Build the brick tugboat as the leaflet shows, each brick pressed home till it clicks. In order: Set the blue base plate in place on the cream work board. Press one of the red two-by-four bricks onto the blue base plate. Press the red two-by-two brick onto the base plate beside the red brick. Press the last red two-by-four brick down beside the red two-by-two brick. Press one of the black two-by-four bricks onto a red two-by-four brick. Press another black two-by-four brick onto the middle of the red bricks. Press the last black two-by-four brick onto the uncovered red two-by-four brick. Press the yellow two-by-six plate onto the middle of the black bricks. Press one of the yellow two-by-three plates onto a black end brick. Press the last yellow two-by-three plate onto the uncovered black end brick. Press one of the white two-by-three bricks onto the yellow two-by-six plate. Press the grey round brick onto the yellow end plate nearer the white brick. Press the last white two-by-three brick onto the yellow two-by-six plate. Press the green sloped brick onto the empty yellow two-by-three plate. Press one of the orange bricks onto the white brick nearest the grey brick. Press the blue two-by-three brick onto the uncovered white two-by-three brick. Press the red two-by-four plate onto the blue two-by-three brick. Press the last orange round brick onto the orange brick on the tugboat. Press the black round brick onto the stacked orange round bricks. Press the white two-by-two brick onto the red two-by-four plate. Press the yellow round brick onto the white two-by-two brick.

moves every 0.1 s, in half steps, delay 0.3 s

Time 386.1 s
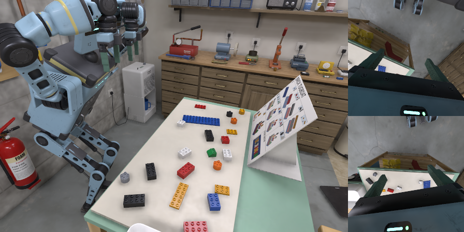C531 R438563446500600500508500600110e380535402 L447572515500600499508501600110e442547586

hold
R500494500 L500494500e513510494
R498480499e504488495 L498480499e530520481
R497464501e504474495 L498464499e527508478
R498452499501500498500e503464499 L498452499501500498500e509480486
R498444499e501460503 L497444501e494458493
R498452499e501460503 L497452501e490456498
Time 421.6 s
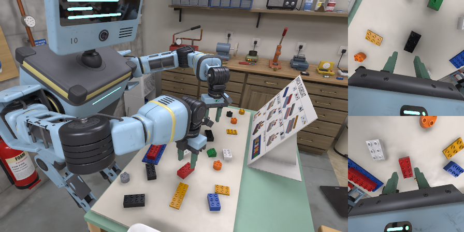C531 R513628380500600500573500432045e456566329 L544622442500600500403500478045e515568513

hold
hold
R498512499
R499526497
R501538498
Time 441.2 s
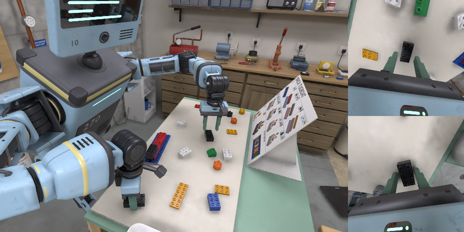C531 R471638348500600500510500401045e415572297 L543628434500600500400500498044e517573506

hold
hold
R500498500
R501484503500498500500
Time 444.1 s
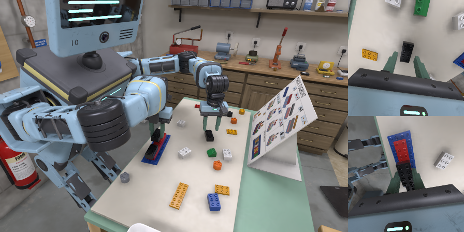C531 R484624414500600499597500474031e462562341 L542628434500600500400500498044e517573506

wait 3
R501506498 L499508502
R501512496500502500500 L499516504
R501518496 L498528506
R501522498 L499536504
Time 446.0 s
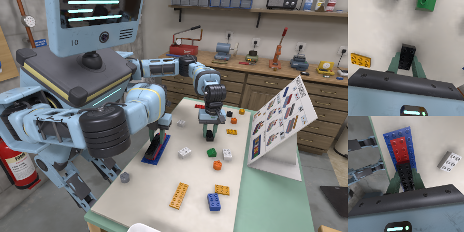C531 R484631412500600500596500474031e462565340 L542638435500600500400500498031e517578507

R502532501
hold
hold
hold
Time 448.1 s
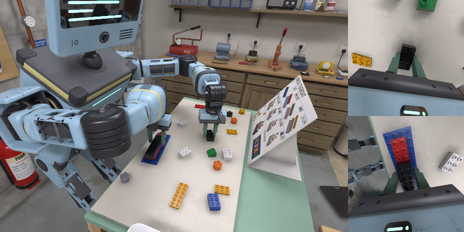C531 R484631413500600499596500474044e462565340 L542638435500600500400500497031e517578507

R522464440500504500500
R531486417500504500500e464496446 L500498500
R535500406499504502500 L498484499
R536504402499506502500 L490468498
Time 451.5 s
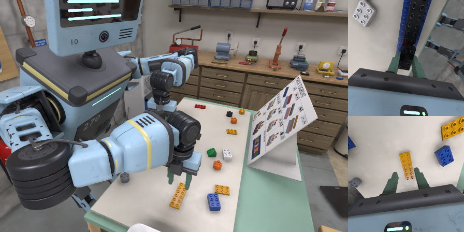C531 R506629355500600500593500464044e442570313 L488625429500600500404500526031e517569500

R500532500 L499512497
R500520500 L499510497
R500510500500500500460 L501510498
R500504500500500500460 L497508501
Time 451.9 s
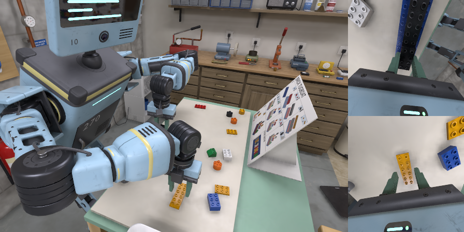C531 R506637354500600500594500465044e443574313 L488629428499600500404499526031e517571499

R500502500500500500463 L495504502
R500500500 L497502501
L502504501
L502512501
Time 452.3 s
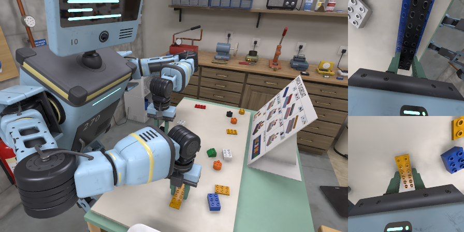C531 R506639354500600500594500465031e443575312 L488631428500600500403500526031e517572499

L502522501500500500500
L501530503
L501530503
L501532503
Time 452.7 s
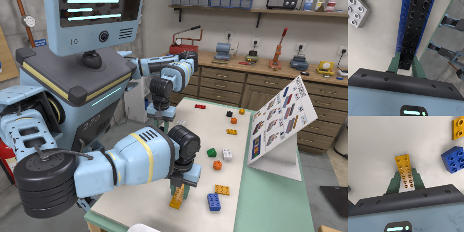C531 R506638354500600500594500465031e443575313 L488631428500600500403500526031e517572499

hold
hold
hold
hold
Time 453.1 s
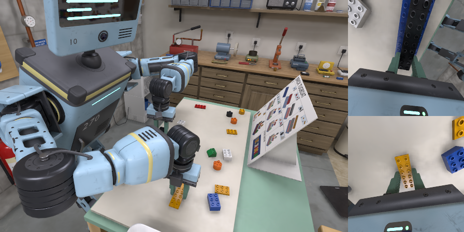C531 R506639355500600500594500465031e443575313 L488632428500600499403500526031e518573499

R505500498
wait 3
L499520502
L499510502
L499504502
L499502502502500501513
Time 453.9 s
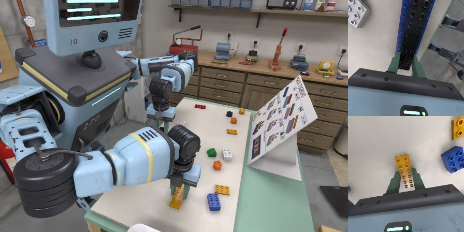C531 R506639354500600500594500465031e443575313 L488632428500600499403500526031e518573499

hold
hold
hold
L500496500
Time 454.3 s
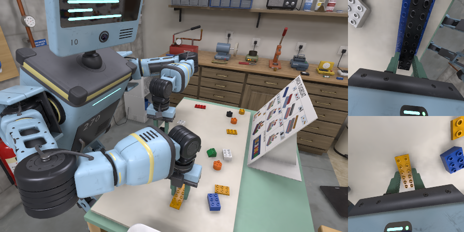C531 R506639354500600500594500465031e443575313 L488632428500600500403500526044e518573499

L500480500e499482504
L502462501
L510444502500506500500
L524438505500512500500
L546456508500522500500
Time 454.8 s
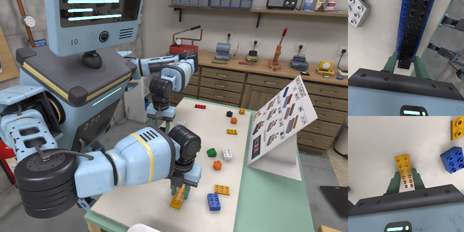C531 R506639354500600500594500465031e443575313 L488629429500600500403500526044e517570499

R500500500 L564482511499532502500
R501486503 L576498513499536502500
R499470508 L580502515500536500500e498514529
R489460530500498500500 L578504514501538498500e497508525
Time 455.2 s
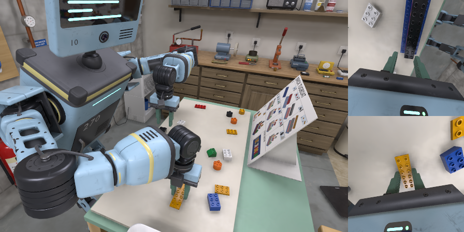C531 R506638354500600500594500465031e443575313 L495619430500600500407500538044e516567505

R478458554500496500500 L578508514501540498500
R471468579500496500500 L578508514500538500500
R466480592500496500500 L578508514500538500500
R464484598500494500500e529482532 L578508514500538500500
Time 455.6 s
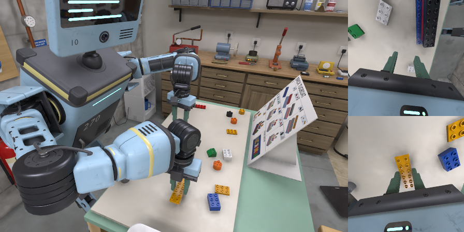C531 R505632359500600500594500466031e444571314 L512619433499600500421500562044e516570510

R464486598502494501500e531478537 L578508514500540500500
R464484598502496501500 L578506514501540498500
R464484598502496501500 L578506514499538497500
R463486599500494500500 L578510514498538499500
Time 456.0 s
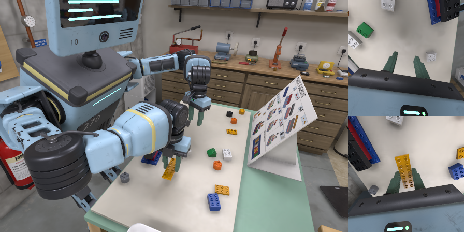C531 R497627378500600499595500469031e450567321 L529621437499600500442499582044e516574512

R465486596500494500500 L578508514500538500500
R468490586 L579508512501538498500
R472496571502498501500 L579508512501540498500e505500476
R484502543502498501500e516492532 L579508512501540498500e503496475
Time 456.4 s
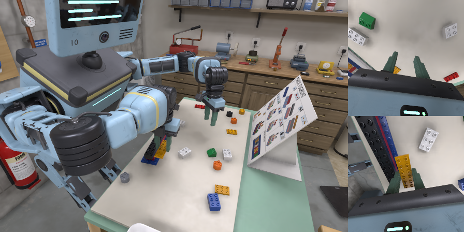C531 R489624400500600499596500473031e457563332 L546623441499600500468500595044e516576510

R493506519 L574506513498538499500
L562512510498530499500
L547520507501522498500
L526516503501514498500
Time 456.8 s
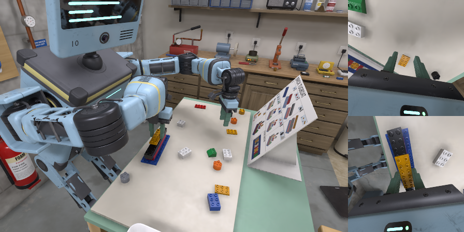C531 R484623412500600500597500475031e461562340 L563624444499600500496500600044e517576504

R500500500 L508512501
L502508501
hold
hold
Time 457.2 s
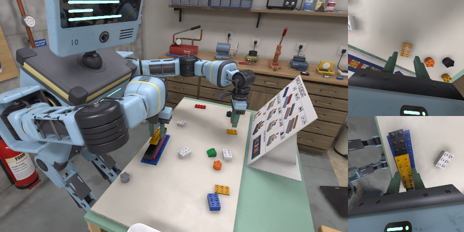C531 R484624412500600500597500475031e461562339 L571627446499600500511500599044e518577501

R500500500
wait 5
R497500501
hold
hold
hold
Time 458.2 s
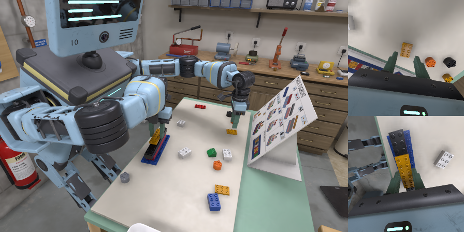C531 R484624413500600500597500474031e461562340 L571628446500600500511500599044e518578501

R500504500 L500508500
R500508500500498500500 L498518499
R500510500 L497532501
R500510500 L500542500
R500512500 L500540500
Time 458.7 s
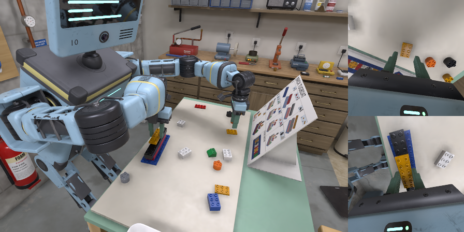C531 R483624413500600500597500475031e461562340 L571629446500600500511500599044e518579501

R498512499 L500530500
R496506500 L500518500
R495506502 L500510500500500500460
R496504499 L500504500500500500460
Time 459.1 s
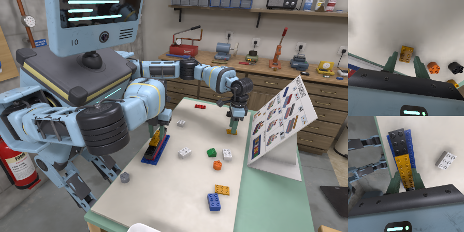C531 R483626413500600500597500475031e462563340 L571637446500600500511500599044e518582501

R500506496 L500502500500500500461
R499514497
R498524499
R498534499 L501500498
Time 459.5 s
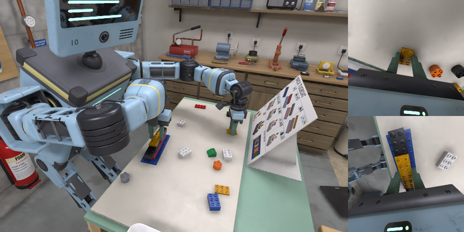C531 R483627413500600500597500475031e462564339 L571639446500600500511500599031e518583501

R498540499
R498536499
hold
hold
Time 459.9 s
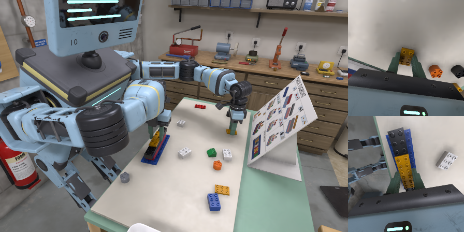C531 R483628413501600501597499475032e462565339 L571639446500600500511500599031e518583501

hold
hold
L504502500
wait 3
R498518499
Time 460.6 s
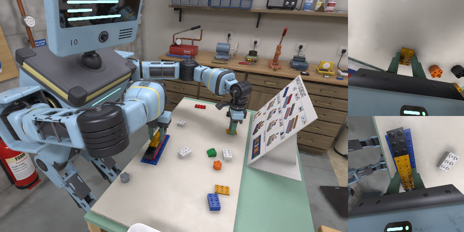C531 R483628413501600501597499475031e462565339 L571639446500600500511500599031e518583501

R498508499
R500504500
R500502500499498502513
hold
hold
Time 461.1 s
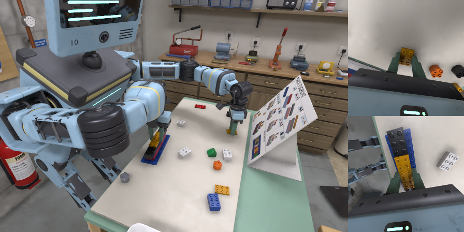C531 R483628413501600501597500475031e462565339 L571639446500600500511500599031e518583501

hold
R500496500
R500482500
R502464494500502500500 L500498500
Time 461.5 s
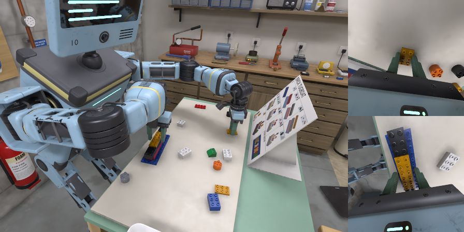C531 R483629413500600500597500475044e462565340 L571639446500600500511500599031e518583501

R513456475500510500500 L498484499
R527460450500520500500 L491466495500496500500
R539476425500530500500 L470460484500488500500
R547492409500536500500e467498451 L447462472500478500500
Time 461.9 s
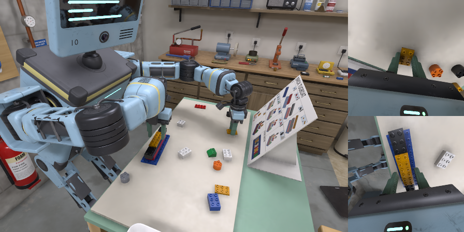C531 R484622411500600500596500472044e460562338 L571638446500600500511500599031e518582501

R551502404500538500500e469502457 L427476462500468500500
R553504402500538500500 L415486458500462500500
R553506402498538499500 L412492455499462502500
R551508402498538499500 L410492454501462503500
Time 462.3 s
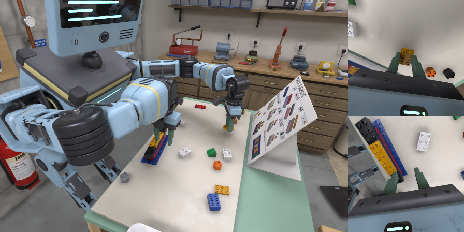C531 R494619393500600501586500449044e454561328 L561630440501600500495500600031e518579503

R551506404500538500500 L410492454501460503500
R549506409500536500500 L412492455500460500500e501486481
R539504429498528499500 L412492455500460500500
R526502454498518499500 L410490454500460500500
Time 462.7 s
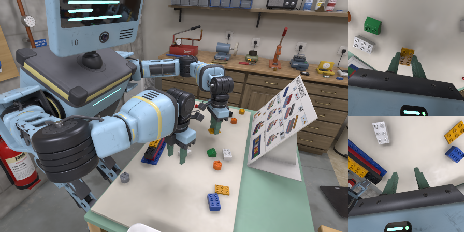C531 R506620371500600501568501427044e449564320 L542628429500600500466500594031e518578502

R512502479498510499500 L410492454499462502500
R505502493 L410492454499460502500
L412492455500460500500
L412490455500460500500
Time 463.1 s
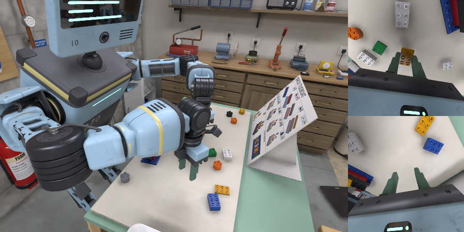C531 R512621360500600500556500417044e448566319 L523626419500600500441500581031e518575495

L410490454500460500500
L410492454500460500500e489480438
L412492455500462500500
L412492455499462502500
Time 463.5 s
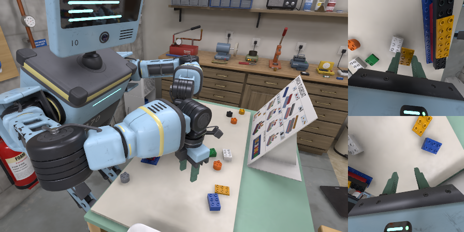C531 R512621360500600500556500417044e448566319 L503624409500600501420500559031e517573484

L420496457497464501500
L432500464498470499500
L456504480500480500500
L480508490500490500500
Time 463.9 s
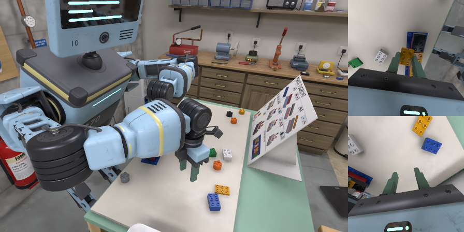C531 R512621360500600500556500417044e448566319 L485623398500600500406500535031e514569470

hold
R500500500
hold
hold
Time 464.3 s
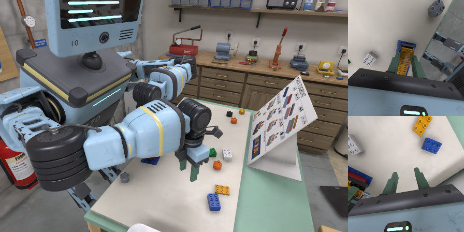C531 R512621360500600500556500417044e448566319 L479624395500600500403500526031e512569464

L500500500
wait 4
L498500499
hold
hold
hold
L500504500
L498508499500498500500
L498510499
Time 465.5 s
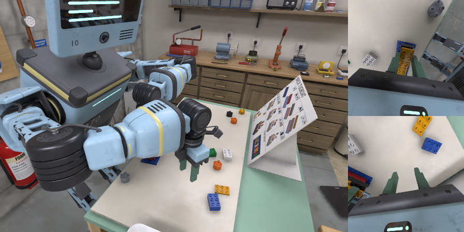C531 R512621360500600500556500417044e448566319 L479624395500600500403500526031e512569464

L500508500500498500500
L500510500
L502510501
L504508501
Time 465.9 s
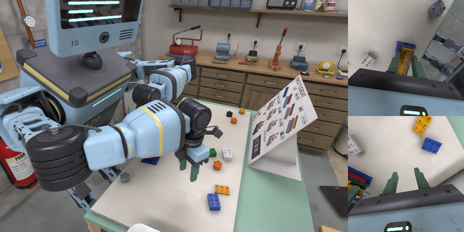C531 R512621360500600500556500417044e448566319 L479626395500600500403500525031e512569464

L508504503
L502504505
L497506503
L497514501
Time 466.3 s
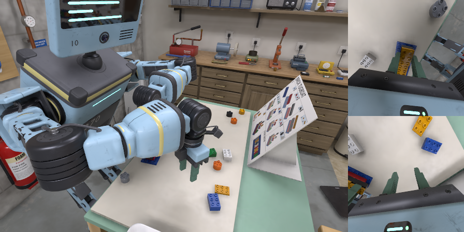C531 R512621360500600500556500417044e448566319 L479627395500600500403500525031e512570464

L498522499
L498530499
L498530499
L498532499
